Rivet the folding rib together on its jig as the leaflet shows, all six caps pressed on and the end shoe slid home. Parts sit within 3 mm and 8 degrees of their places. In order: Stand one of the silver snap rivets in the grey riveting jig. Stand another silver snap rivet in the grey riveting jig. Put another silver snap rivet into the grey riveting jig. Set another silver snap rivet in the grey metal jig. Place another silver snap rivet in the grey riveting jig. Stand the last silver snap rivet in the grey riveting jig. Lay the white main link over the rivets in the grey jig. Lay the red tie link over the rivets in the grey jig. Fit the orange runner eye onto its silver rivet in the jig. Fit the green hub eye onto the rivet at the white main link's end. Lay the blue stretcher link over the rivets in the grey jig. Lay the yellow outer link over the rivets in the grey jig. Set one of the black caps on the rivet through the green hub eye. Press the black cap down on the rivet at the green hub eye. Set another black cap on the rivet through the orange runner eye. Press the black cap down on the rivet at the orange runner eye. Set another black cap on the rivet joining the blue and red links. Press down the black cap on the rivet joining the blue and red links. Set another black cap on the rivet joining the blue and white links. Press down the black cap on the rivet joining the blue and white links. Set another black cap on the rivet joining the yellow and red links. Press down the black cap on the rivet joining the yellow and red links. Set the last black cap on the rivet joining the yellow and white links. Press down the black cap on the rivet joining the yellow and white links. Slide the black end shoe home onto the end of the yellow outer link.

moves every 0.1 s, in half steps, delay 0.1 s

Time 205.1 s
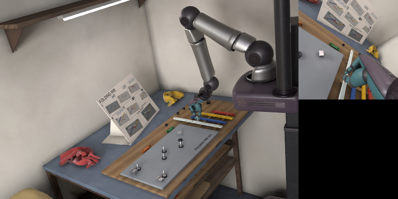C523 R523710650500600500424500565000t515534625i517552626m507544572r491541563l479540558e533572629

R414500390499458502500
R416502394499460502500
R421504400499462502500
R431508413500466500500
R444510426500472500500
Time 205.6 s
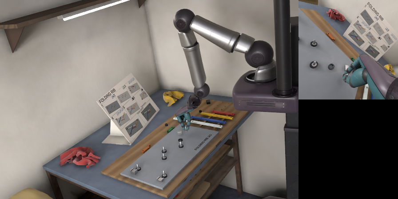C523 R506711629500600500409500541000t515534625i517552626m507544572r491541563l479540558e526572616

R460514447500480500500
R476516466500488500500
R490514484
R497506495499498502500
hold
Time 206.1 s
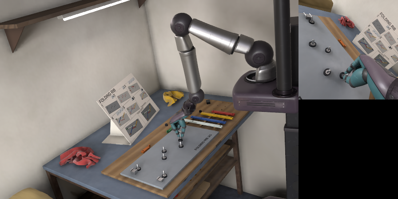C523 R500714621500600500405500532000t515534625i517552626m507544572r491541563l479540558e523575612

hold
hold
hold
R503500500
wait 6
R503498503
hold
hold
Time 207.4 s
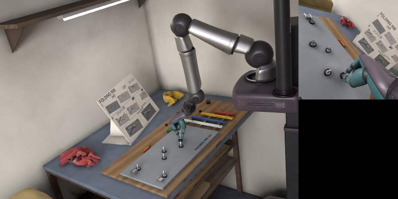C523 R500714621500600500405500532000t515534625i517552626m507544572r491541563l479540558e524575612

R503498503
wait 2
R500504500
R497510500
R497514500
R498512499t501504499m500500499
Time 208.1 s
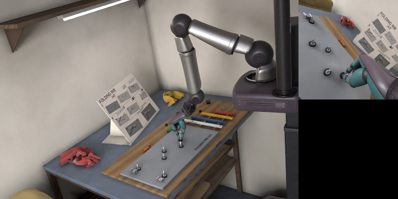C523 R500716622500600500405500532000t515534625i517552626m507544572r491541563l479540558e523577613

Rt500501500m500500499
R503502500t500499500i500501500m500500501
Rt500497500i500504501m500500501
Rt500495499i499506501
Rt500492499i497519501m500500501r500500501l500500501
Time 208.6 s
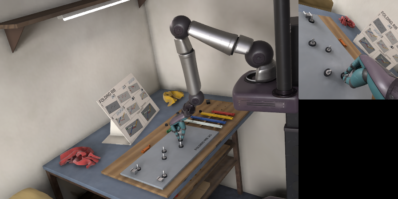C523 R499716622500600500405500532003t515530625i517552626m507544572r491541563l479540558e522577613

Rt500496500r500500502
Rt500502500i499507498m500500501
Rt500505500i500498499l500499501
Rm499500501
Ri500498500
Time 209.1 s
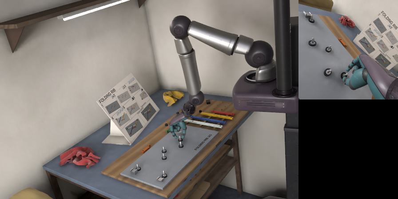C523 R500717622500600500405500532009t515530624i515564626m506544574r491541565l479539559e522578613

hold
Rt500501500
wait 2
R502478501500498500500t500497500i500503500
R505462504500496500500
R512458517500486500500
R522468533500472500500
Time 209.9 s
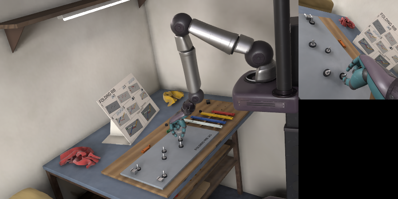C523 R500712622500600500405500530011t515528624i515565626m506544574r491541565l478539559e525573613

R532482549500460500500e545484578
R537490556500454500500e551492590
R540496558500452500500
R540496558500450500500
R540498558500450500500
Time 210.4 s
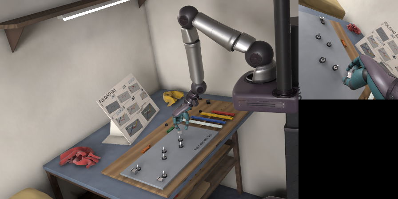C523 R506710633500600501400500499012t515528624i515565626m506544574r491541565l478539559e535571631

R540498558499450502500
R540500558497450500500
R540500558498450499500
R540500558498450499500
R542498557500450500500
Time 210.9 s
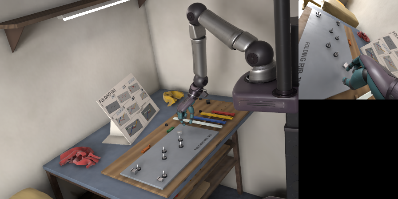C523 R514710645500600500407500464012t515528624i515565626m506544574r491541565l478539559e545572644

R542500557500450500500
R542500557500450500500
R538502554500450497500
R538504551500454497500
R533508545500458497500
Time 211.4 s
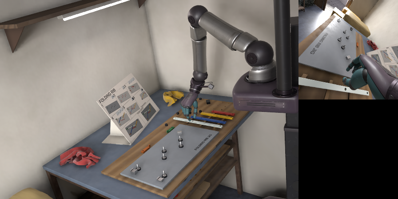C523 R522710657500600500425500434012t515528624i515565626m506544574r491541565l478539559e545577647

R528510538500466500500
R521514528500474500500
R515518517500484500500
R508514509500492500500
R503508503
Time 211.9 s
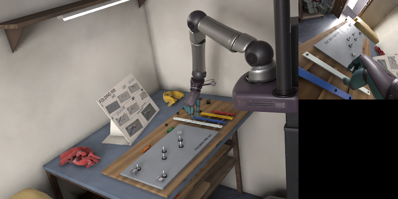C523 R526713663500600500438500422012t515528624i515565626m506544574r491541565l478539559e544582650

hold
R501500498
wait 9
R500510497
R501522496
R501532496
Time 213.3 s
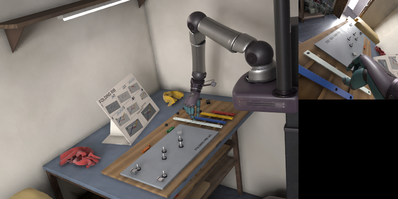C523 R526714663500600500438500421012t515528624i515565626m506544574r491541565l478539559e544584650

R501534498
R501528498
R501518498
R501508498
hold
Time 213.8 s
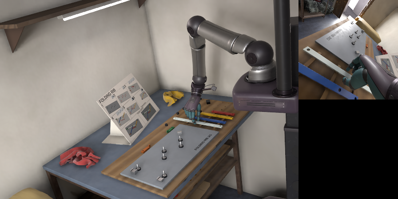C523 R526720663500600500438500421012t515528624i515565626m506544574r491541565l478539559e543588652

hold
Rt500506500i500495500
R501500498
R501502498i500494500
Rt500505500i500494500
